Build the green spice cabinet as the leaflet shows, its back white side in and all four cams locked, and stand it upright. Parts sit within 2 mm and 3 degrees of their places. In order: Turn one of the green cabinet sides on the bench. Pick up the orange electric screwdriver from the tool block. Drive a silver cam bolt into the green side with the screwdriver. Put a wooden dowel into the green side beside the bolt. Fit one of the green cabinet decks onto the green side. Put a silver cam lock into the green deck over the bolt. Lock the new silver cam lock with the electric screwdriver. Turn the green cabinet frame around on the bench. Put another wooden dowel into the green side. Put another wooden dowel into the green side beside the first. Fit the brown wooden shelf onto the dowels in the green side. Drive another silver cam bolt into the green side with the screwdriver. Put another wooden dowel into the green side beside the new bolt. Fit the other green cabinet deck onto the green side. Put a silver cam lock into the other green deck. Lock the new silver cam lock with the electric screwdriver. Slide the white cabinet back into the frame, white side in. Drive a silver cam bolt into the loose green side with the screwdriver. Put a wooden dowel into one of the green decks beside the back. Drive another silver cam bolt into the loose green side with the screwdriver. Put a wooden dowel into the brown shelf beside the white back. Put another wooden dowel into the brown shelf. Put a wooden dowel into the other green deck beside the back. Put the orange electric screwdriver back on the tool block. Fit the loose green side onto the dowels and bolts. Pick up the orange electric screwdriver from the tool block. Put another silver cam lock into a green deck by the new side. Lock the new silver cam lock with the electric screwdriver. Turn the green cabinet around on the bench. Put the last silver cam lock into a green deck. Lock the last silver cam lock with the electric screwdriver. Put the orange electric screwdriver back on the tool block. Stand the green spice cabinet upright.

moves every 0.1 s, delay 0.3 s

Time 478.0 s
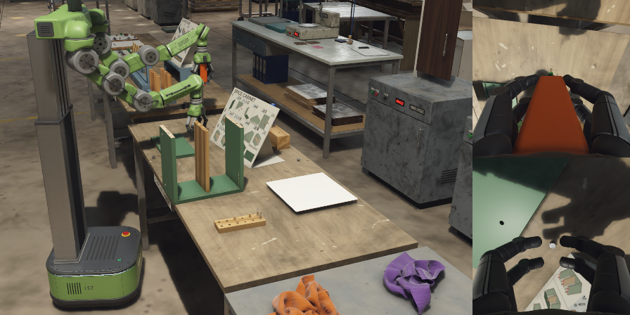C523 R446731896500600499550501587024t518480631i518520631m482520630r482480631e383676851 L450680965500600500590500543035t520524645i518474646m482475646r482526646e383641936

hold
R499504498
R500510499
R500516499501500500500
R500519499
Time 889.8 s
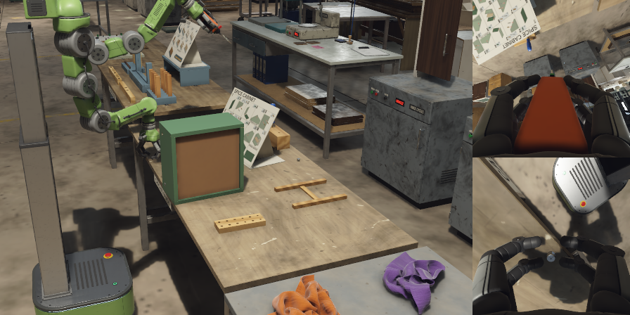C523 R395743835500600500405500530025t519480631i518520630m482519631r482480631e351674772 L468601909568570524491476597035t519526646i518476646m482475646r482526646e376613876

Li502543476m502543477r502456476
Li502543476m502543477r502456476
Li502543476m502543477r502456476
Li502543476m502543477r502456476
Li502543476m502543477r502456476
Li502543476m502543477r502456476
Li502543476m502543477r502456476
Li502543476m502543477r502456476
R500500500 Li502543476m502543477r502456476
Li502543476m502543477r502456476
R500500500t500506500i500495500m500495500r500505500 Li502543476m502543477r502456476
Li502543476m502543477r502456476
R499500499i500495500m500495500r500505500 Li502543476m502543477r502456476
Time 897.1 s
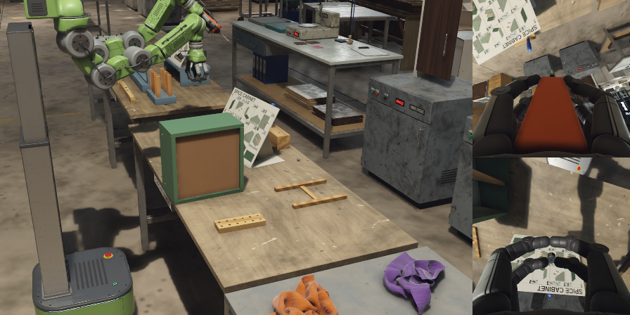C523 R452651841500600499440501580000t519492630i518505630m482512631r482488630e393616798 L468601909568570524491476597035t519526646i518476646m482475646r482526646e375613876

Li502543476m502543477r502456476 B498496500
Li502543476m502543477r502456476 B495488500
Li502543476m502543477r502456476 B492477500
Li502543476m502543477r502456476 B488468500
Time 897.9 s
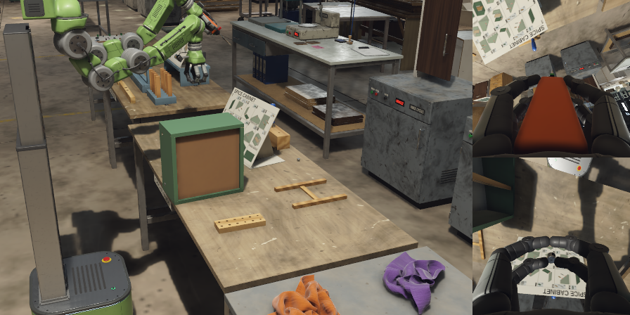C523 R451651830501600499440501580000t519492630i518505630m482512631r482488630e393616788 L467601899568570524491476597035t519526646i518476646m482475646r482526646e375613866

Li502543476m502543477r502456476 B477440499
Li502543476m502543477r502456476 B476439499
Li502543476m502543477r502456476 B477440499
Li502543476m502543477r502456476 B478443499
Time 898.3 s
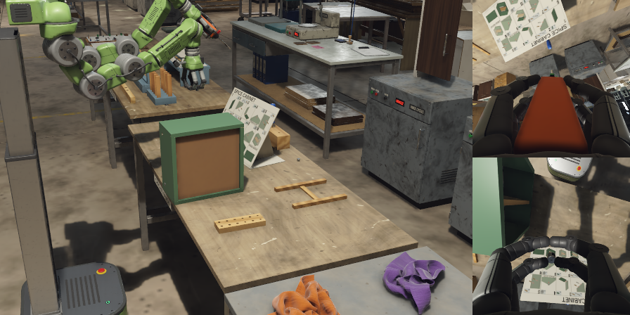C523 R451651802501600499440501580000t519492630i518505630m482512631r482488630e392616763 L467601870568570524491476597035t519526646i518476646m482475646r482526646e375613841

Rt500501499 Li502543476m502543477r502456476 B480447499
Li502543476m502543477r502456476 B482453499
Li502543476m502543477r502456476 B485460500
Li502543476m502543477r502456476 B488468500
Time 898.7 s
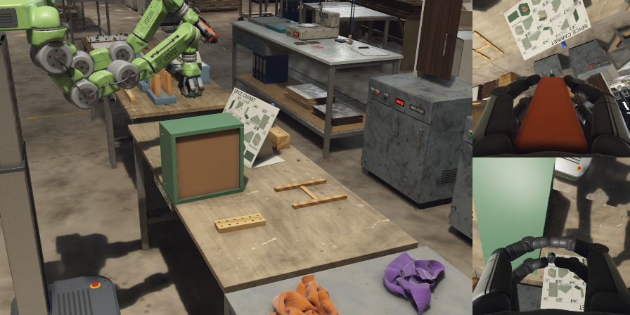C523 R450651773501600500441501580000t519492630i518505630m482512631r482488630e392616734 L467601841568570524491476597035t519526646i518476646m482475646r482526646e374613813

R498499504500500500500 Li502543476m502543477r502456476 B491478500
Li502543476m502543477r502456476 B495488500
Li502543476m502543477r502456476
Li502543476m502543477r502456476
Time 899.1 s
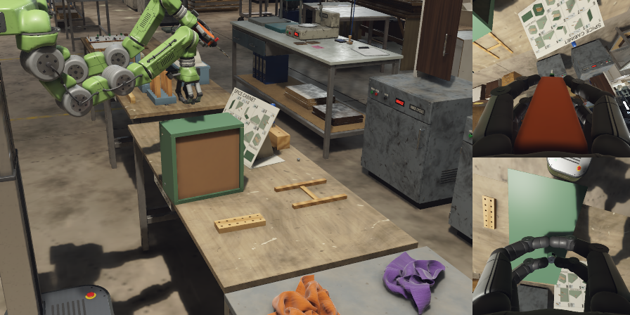C523 R450651755501600500441500581000t519492630i518505630m482512631r482488630e391616715 L467601823568570524491475597035t519526646i518476646m482475646r482526646e374613793

Li502543476m502543477r502456476
Li502543476m502543477r502456476
R498499496 Li502543476m502543477r502456476
Li502543476m502543477r502456476
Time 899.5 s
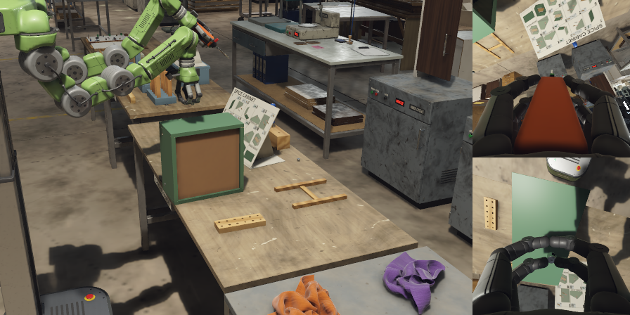C523 R450651755501600500441500580000t519492630i518505630m482512631r482488630e391616711 L466601823568570524491476597035t519526646i518476646m482475646r482526646e374613790

Li502543476m502543477r502456476
Li502543476m502543477r502456476
Li502543476m502543477r502456476
Li502543476m502543477r502456476
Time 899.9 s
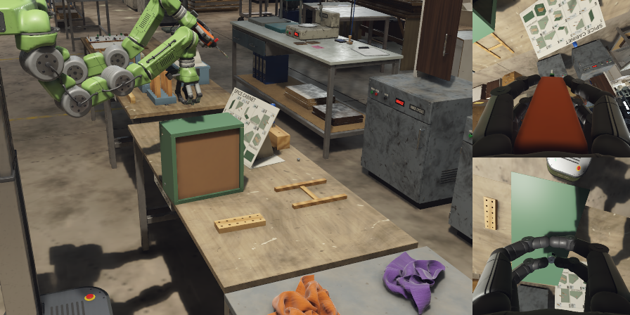C523 R450651754501600500441500580000t519492630i518505630m482512631r482488630e391616711 L466601822568570524491476597035t519526646i518476646m482475646r482526646e374613790

Li502543476m502543477r502456476
Li502543476m502543477r502456476
Li502543476m502543477r502456476
Li502543476m502543477r502456476
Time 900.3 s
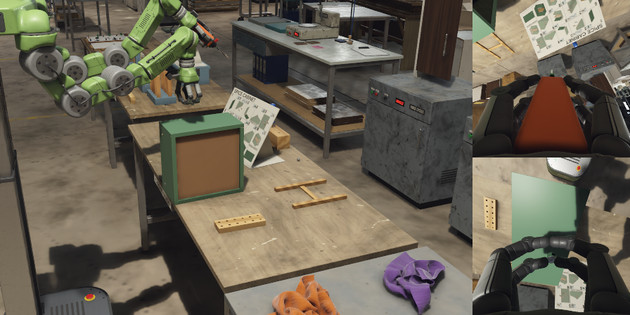C523 R450651754500600500441500581000t519492630i518505630m482512631r482488630e391616711 L466601822568570523491476597035t519526646i518476646m482475646r482526646e374613790

Li502543476m502543477r502456476
Li502543476m502543477r502456476
Li502543476m502543477r502456476
Li502543476m502543477r502456476
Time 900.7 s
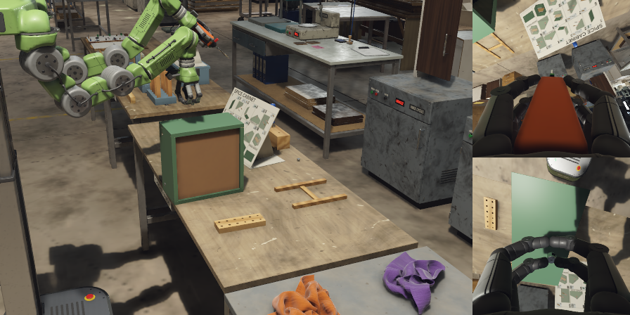C523 R450651754501600500441500580000t519492630i518505630m482512631r482488630e391616711 L466601822568570524491476597035t519526646i518476646m482475646r482526646e374613790

Li502543476m502543477r502456476
R497499497 Li502543476m502543477r502456476
Li502543476m502543477r502456476
R498499498 Li502543476m502543477r502456476
L498498498i502543476m502543477r502456476
Li502543476m502543477r502456476
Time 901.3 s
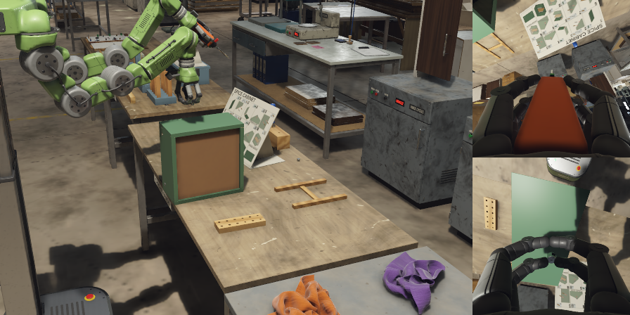C523 R449651754501600500441500580000t519492630i518505630m482512631r482488630e391616711 L466601822568570523491476597035t519526646i518476646m482475646r482526646e374613790

Li502543476m502543477r502456476
R497500496498497498500 Li502543476m502543477r502456476
R496502492496492496500 Li502543476m502543477r502456476
R493506487492485494500 Li502543476m502543477r502456476
R490510483488479491500 Li502543476m502543477r502456476
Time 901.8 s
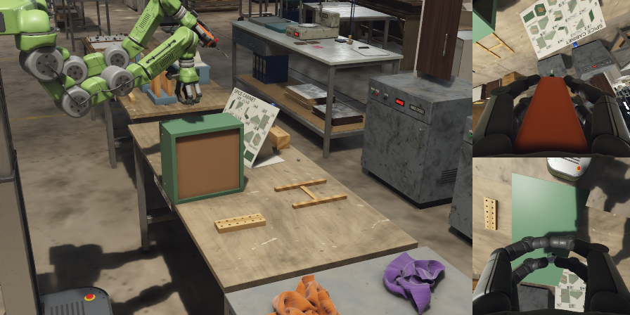C523 R450651754501600499440501580000t519492630i518505630m482512631r482488630e391616711 L466601822568570524491476597035t519526646i518476646m482475646r482526646e374613790

R489510481486477489500 Li502543476m502543477r502456476
R489509482486477490500 Li502543476m502543477r502456476
R489507483486478491500 Li502543476m502543477r502456476
R490506484486479492500 Li502543476m502543477r502456476
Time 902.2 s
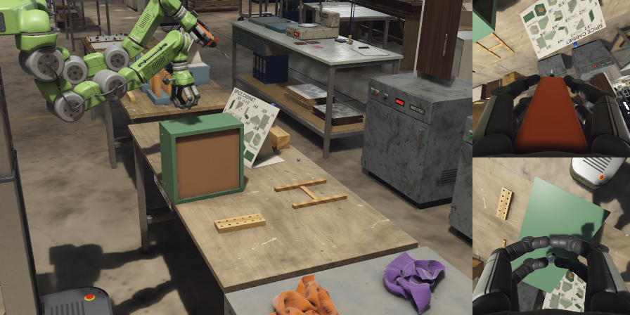C523 R447655748514598487423518561000t519492630i518505630m482512631r482488630e384620710 L466601822568570523491476597035t519526646i518476646m482475646r482526646e374613790

R490505485486479492500 Li502543476m502543477r502456476
R490504486487480493500e477512489 Li502543476m502543477r502456476
R490502487487482493500e480513488 Li502543476m502543477r502456476
R490501489487482493500 Li502543476m502543477r502456476
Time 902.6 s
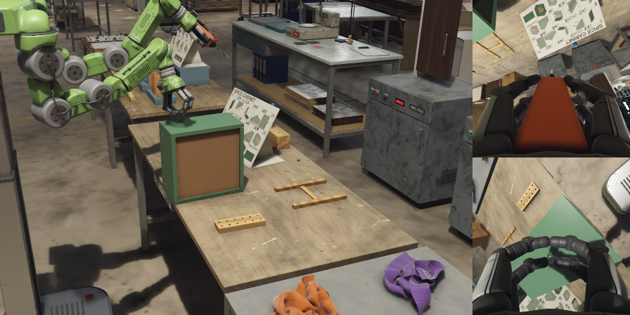C523 R443658741533591475412539527000t519492630i518505630m482512631r482488630e373627705 L466601822568570523491476597035t519526646i518476646m482475646r482526646e374613790

R489502490486483494500 Li502543476m502543477r502456476
R490501491486484495500 Li502543476m502543477r502456476
R490501492487484495500 Li502543476m502543477r502456476
R490500492487484494500 Li502543476m502543477r502456476
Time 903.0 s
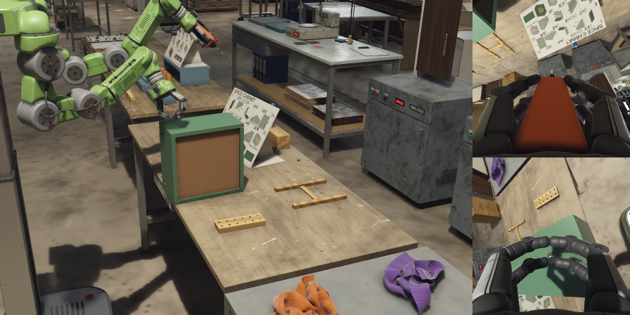C523 R440658736550581470414550492000t519492630i518505630m482512631r482488630e362634699 L466601822568570523491476597035t519526646i518476646m482475646r482526646e374614790

R490500493487484495500t500502499 Li502543476m502543477r502456476
R490499494487485495500 Li502543476m502543477r502456476
R490499495486485494500 Li502543476m502543477r502456476
R489499495486485494500 Li502543476m502543477r502456476
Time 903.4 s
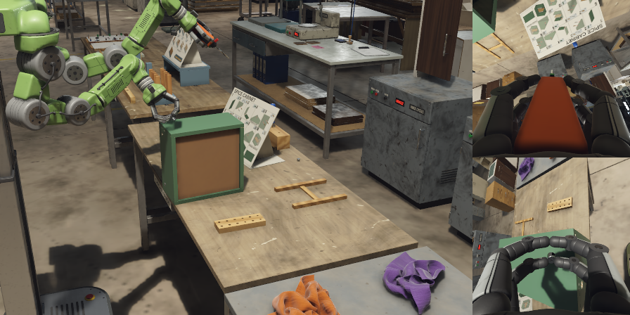C523 R436659733564570469424552461000t519492630i518505630m482512631r482488630e354638693 L466601822568570523491476597035t519526646i518476646m482475646r482526646e374613790

R489499496486485495500 Li502543476m502543477r501456476
R489499497485485495500 Li502543476m502543477r501456476
R489498498485485494500 Li501543476m502543477r501456476
R488498498485485493500 Li501543476m502543477r501456476
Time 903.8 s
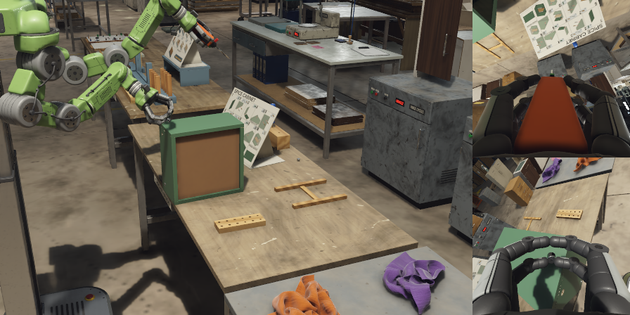C523 R433658731576558472441546434000t519492630i518505630m482512631r482488630e347641685 L466601822568570523491476597035t519526646i518476646m482475646r482526646e374613790

R488499499484485493500 Li501543476m502543477r501456476
R488499500484485494500 Li501543476m502543477r501456476
R487499501483485493500 Li501543476m502543477r501456476
R486499502483485492500 Li501543476m502543477r501456476
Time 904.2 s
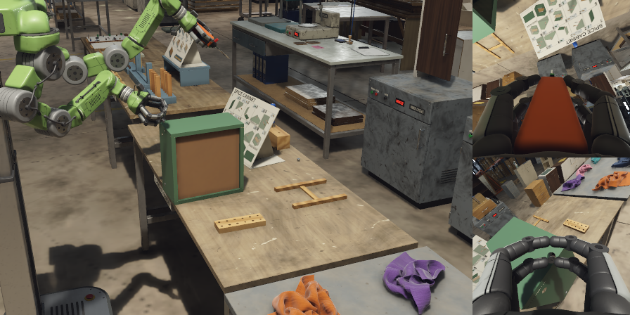C523 R428657731587545479462532413000t519492630i518505630m482512631r482488630e342643676 L466601822568570523491476597035t519526646i518476646m482475646r482526646e374613790

R485498503482485492500 Li501543476m502543477r501456476
R484498503481484492500 Li501543476m502543477r501456476
R483499504481484491500 Li501543476m502543477r501456476
R483499505480484490500 Li501543476m502543477r501456476
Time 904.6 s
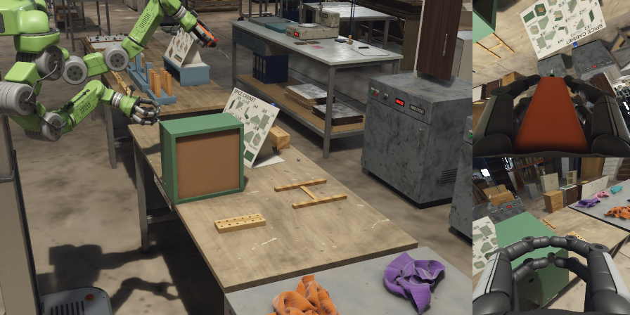C523 R423656732594532491487511401000t519492630i518505630m482512631r482488630e338643667 L466601822568570524491476597035t519526646i518476646m482475646r482526646e374613790

R481499506479483489500 Li501543476m502543477r501456476
R480499506479483489500 Li501543476m502543477r501456476
R480499506480484488500 Li501543476m502543477r501456476
R480499507481485488500t500501500 Li501543476m502543477r501456476
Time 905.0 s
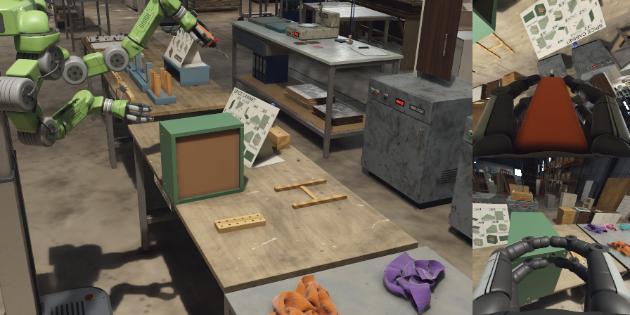C523 R416655735598518507511480403000t519492630i518505630m482512631r482488630e336644657 L466601822568570524491476597035t519526646i518476646m482475646r482526646e374613790

R480500508480485488500 Li501543476m501543477r501456476
R482503508480486488500t500501499 Li501543476m501543477r501456476
R494517510485489490500 Li501543476m501543477r501456476
R508532512491492494500 Li501543476m501543477r501456476
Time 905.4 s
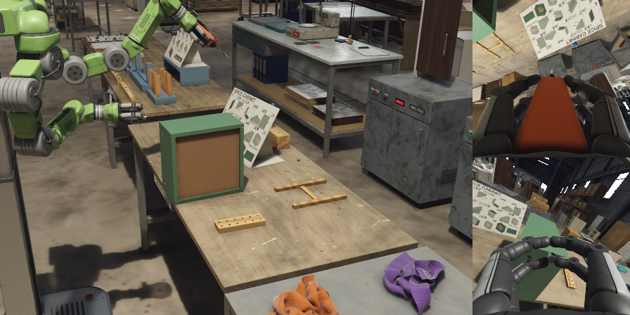C523 R407655739596506527527448419000t519492630i518505630m482512631r482488630e337649646 L466601822568570524491476597035t519526646i518476646m482475646r482526646e374613790

R519540513495496497500 Li501543476m501543477r501456476
R523542512 Li501543476m501543477r501456476
R519533508 Li501543476m501543477r501456476
R511520505 Li501543476m501543477r501456476
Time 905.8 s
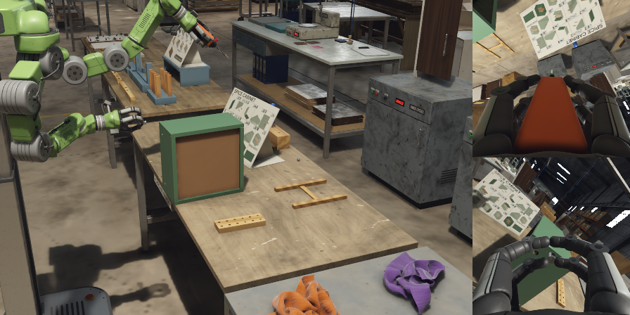C523 R407664744591502541530429436000t519492630i518505630m482512631r482488630e335652643 L466601822568570524491476597035t519526646i518476646m482475646r482526646e374613790

R505509501 Li501543476m501543477r501456476
R501502499 Li501543476m501543477r501456476
Li501543476m501543477r501456476
Li501543476m501543477r501456476
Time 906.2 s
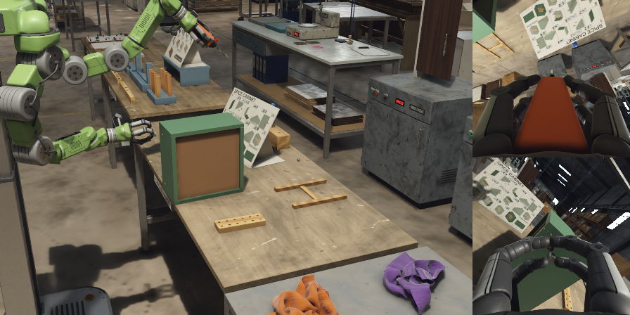C523 R415677748591501541530429436000t519492630i518505630m482512631r482488630e333658651 L466601822568570524491476597035t519526646i518476646m482475646r482526646e374613790

Li501543476m501543477r501456476
Li501543476m501543477r501456476
R499500500 Li501543476m501543477r501456476
R499500500 Li501543476m501543477r501456476
Li501543476m501543477r501456476
R499499500 Li501543476m501543477r501456476
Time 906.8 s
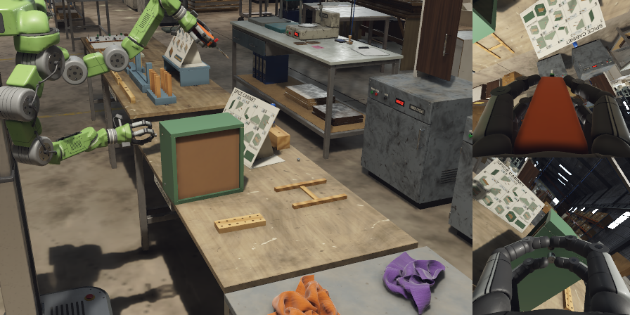C523 R415677748591502541530429436000t519492630i518505630m482512631r482488630e333658651 L466601822568570524491476597035t519526646i518476646m482475646r482526646e374613790

Li501543476m501543477r501456476
Li501543476m501543477r501456476
Li501543476m501543477r501456476
Li501543476m501543477r501456476
Li501543476m501543477r501456476
Li501543476m501543477r501456476
Li501543476m501543477r501456476
Li501543476m501543477r501456476
Li501543476m501543477r501456476
Li501543476m501543477r501456476
R502499501 Li501543476m501543477r501456476
R507498504501500499500 Li501543476m501543477r501456476
R509498505 Li501543476m501543477r501456476
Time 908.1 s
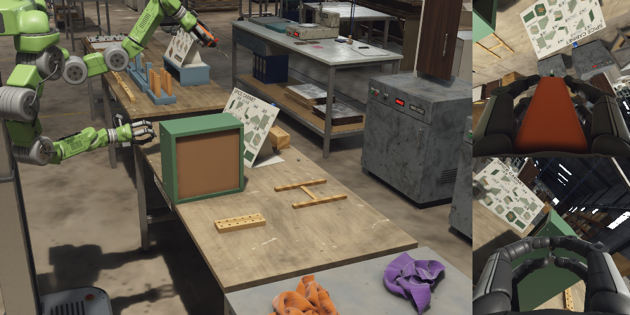C523 R415677748591502541530429436000t519492630i518505630m482512631r482488630e333658652 L466601822568570524491476597035t519526646i518476646m482475646r482526646e374613790

R509499505500500499500 Li501543476m501543477r501456476
R506499503 Li501543476m501543477r501456476
Li501543476m501543477r501456476
Li501543476m501543477r501456476
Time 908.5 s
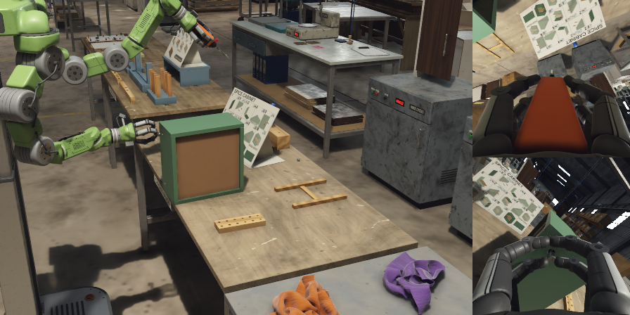C523 R419677750591501541529429436000t519492630i518505630m482512631r482488630e333659654 L466601822568570524491476597035t519526646i518476646m482475646r482526646e374613790

Li501543476m501543477r501456476
Li501543476m501543477r501456476
Li501543476m501543477r501456476
Li501543476m501543477r501456476
Li501543476m501543477r501456476
Li501543476m501543477r501456476
Li501543476m501543477r501456476
Li501543476m501543477r501456476
Li501543476m501543477r501456476
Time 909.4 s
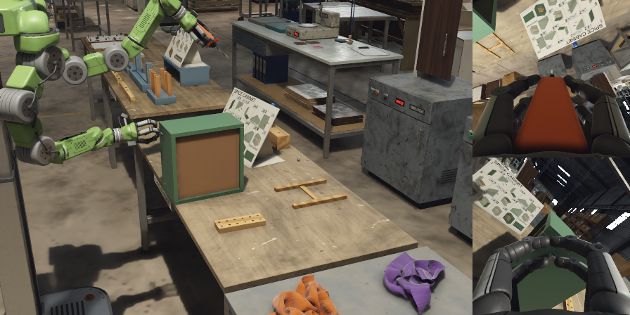C523 R420677750591500541529429436000t519492630i518505630m482512631r482488630e333660656 L466601822568570524491476597035t519526646i518476646m482475646r482526646e374613790

Li501543476m501543477r501456476
Li501543476m501543477r501456476
R500500500 Li501543476m501543477r501456476
Li501543476m501543477r501456476
R501500500 Li501543476m501543477r501456476
R501500500 Li501543476m501543477r501456476
R501500499t500502500 Li501543476m501543477r501456476
R501500499 Li501543476m501543477r501456476
R501499501 Li501543476m501543477r501456476
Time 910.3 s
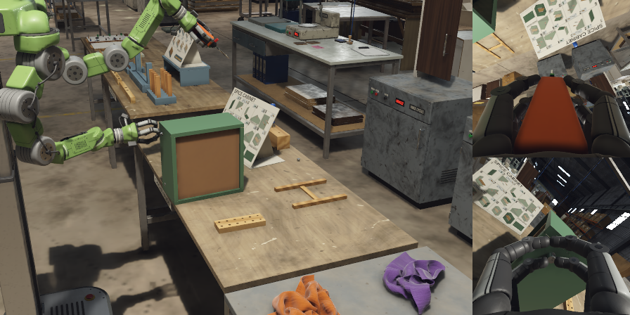C523 R420677751591500541529429436000t519492630i518505630m482512631r482488630e333660656 L466601822568570524491476597035t519526646i518476646m482475646r482526646e374613790

R502499501t500502499 Li501543476m501543477r501456476
R503499502 Li501543476m501543477r501456476
R503499502 Li501543476m501543477r501456476
Rt500501499 Li501543476m501543477r501456476
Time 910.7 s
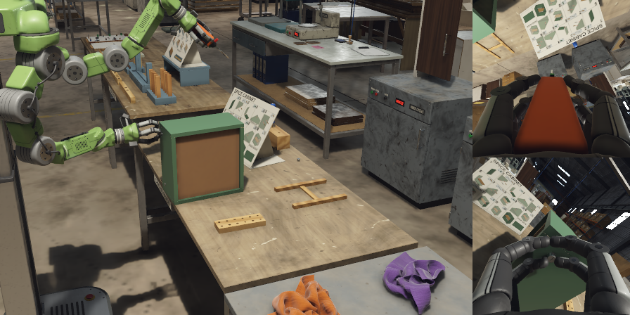C523 R421677751591500541529429436000t519492630i518505630m482512631r482488630e333660657 L466601822568570524491476597035t519526646i518476646m482475646r482526646e374613790

Li501543476m501543477r501456476
Rt500502499i500497498r500504498 Li501543476m501543477r501456476
Rt500504497i500493496m500492496r500507496 Li501543476m501543477r501456476
Rt500505497i500492495m500491495r500509495 Li501543476m501543477r501456476
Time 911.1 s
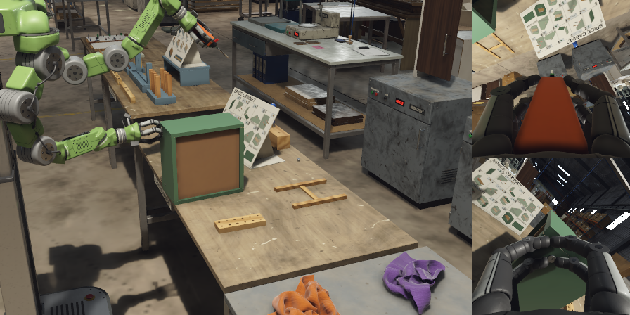C523 R423677751591500541529429436000t519492630i518505630m482512631r482488630e333660658 L466601822568570524491476597035t519526646i518476646m482475646r482526646e374613790

Rt500506497i500491495 Li501543476m501543477r501456476
Ri500492496 Li501543476m501543477r501456476
Li501543476m501543477r501456476
Rt500503498i500494497m500492496r500508496 Li501543476m501543477r501456476
Rt500500499i500498499m500496499r500504499 Li501543476m501543477r501456476
Li501543476m501543477r501456476
Li501543476m501543477r501456476
Ri500499499m500496498 Li501543476m501543477r501456476
Rt500500499m500497498r500503498 Li501543476m501543477r501456476
Rt500496500i500505500m500501499r500499499 Li501543476m501543477r501456476
Rt500490501i500513501m500506500r500495500 Li501543476m501543477r501456476
Rt500488501i500516501m500508500r500492500 Li501543476m501543477r501456476
Rt500491502 Li501543476m501543477r501456476
Rt500494501m500505500 Li501543476m501543477r501456476
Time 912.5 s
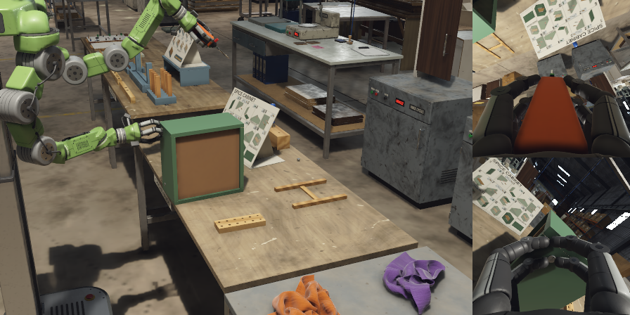C523 R423677751591500541529429436002t519489630i518507630m482512630r482487630e333660658 L466601822568570524491476597035t519526646i518476646m482475646r482526646e374613790

Rm500502500 Li501543476m501543477r501456476
Ri500500499 Li501543476m501543478r501456476
R499499499t500499500i500499500 Li501543476m501543478r501456476
R496499498t499500500 Li501543476m501543477r501456476
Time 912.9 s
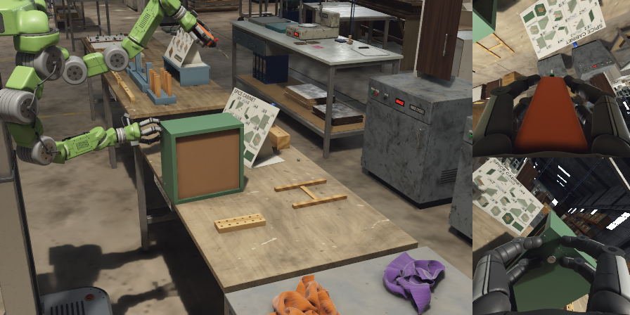C523 R422677752591500541529429436026t519479631i518521631m482520631r482480631e333660658 L466601822568570524491476597035t519526646i518476646m482475646r482526646e374613790

R491498496t500501500 Li501543476m501543477r501456476
R485498493t500502500 Li501543476m501543477r501456476
R483498492 Li501543476m501543478r501456476
R486498493 Li501543476m501543478r501456476
R491498496 Li501543476m501543478r501456476
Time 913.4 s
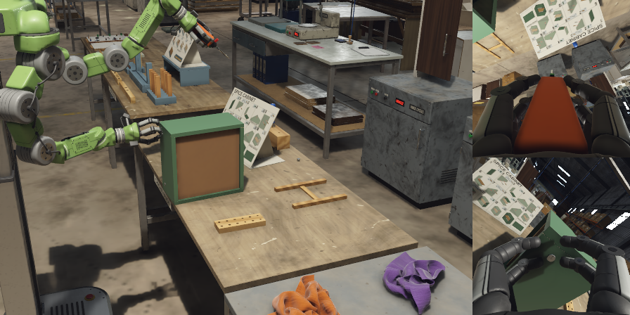C523 R421677751591500541529429436026t518478631i518520631m482520631r482480631e333660656 L466601822568570524491476597035t519526646i518476646m482475646r482526646e374613790

Li501543476m501543477r501456476
Li501543476m501543477r501456476
Li501543476m501543478r501456476
Li501543476m501543478r501456476
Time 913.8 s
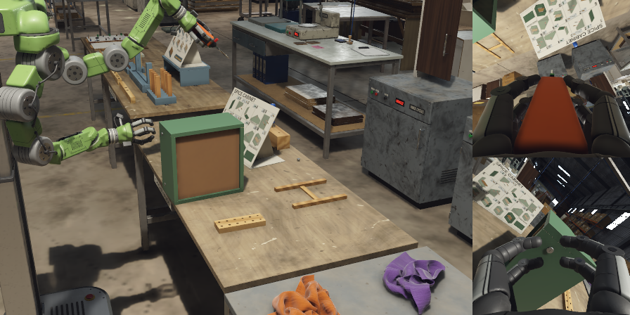C523 R415676748591500541529429436025t518480631i518520631m482520631r482480631e333658652 L466601822568570524491476597035t519526646i518476646m482475646r482526646e374613790

Li501543476m501543478r501456476
Li501543476m501543478r501456476
Li501543476m501543478r501456476
Li501543476m501543478r501456476
Li501543476m501543478r501456476
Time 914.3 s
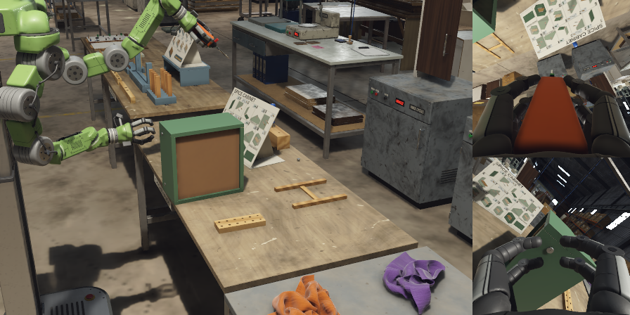C523 R415676748591500541529429436025t518480631i518520631m482520631r482480631e333658652 L466601822568570524491476597035t519526646i518476646m482475646r482526646e374613790

Li501543476m501543478r501456476
Li501543476m501543478r501456476
R499498499t500495500i500505500m500505500r500495500 Li501543476m501543478r501456476
R499496498500501502500t500489501i500510500m500510500r500490500 Li501543476m501543478r501456476
R500493496500502506500t500487504i500515505m500515505r500485505 Li501543476m501543478r501456476
R502488494500504511500t500490504e499493499 Li501543476m501543478r501456476
R503485492500506514500m500507504r500493504e499495501 Li501543476m501543478r501456476
R503484492499507516500e500496505 Li501543476m501543478r501456476
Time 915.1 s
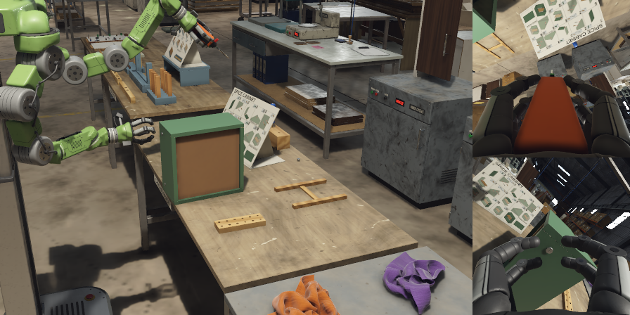C523 R416675748591501540529429436033t518475631i518524631m482524631r482476631e333658652 L466601822568570524491476597035t519526646i518476646m482475646r482526646e374613790

R504483493499507517500e501495509 Li501543476m501543478r501456476e502499500
R506483494500506517500e501496514 Li501543476m501543478r501456476
R507484495500506517500 Li501543476m501543478r501456476
R508485495499507517500e506500524 Li501543476m501543478r501456476
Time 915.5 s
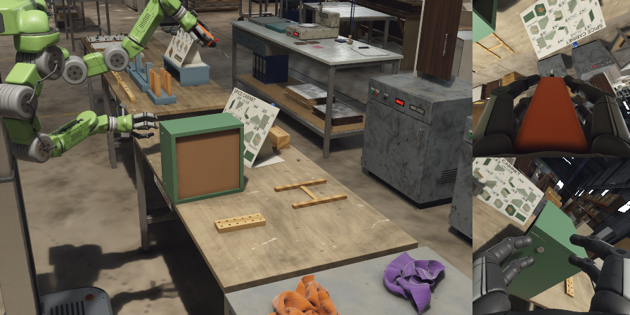C523 R417670745592520533538436433055t518465635i518535636m482536636r482464636e332655652 L466601822568570524491476597035t519526646i518476646m482475646r482526646e374613790

R509485496499507517500e509502528 Li501543476m501543478r501456476
R510486497499506517500 Li501543476m501543478r501456476
R512487498499506517500 Li501543476m501543478r501456476
R514488499499507517500 Li501543476m501543478r501456476
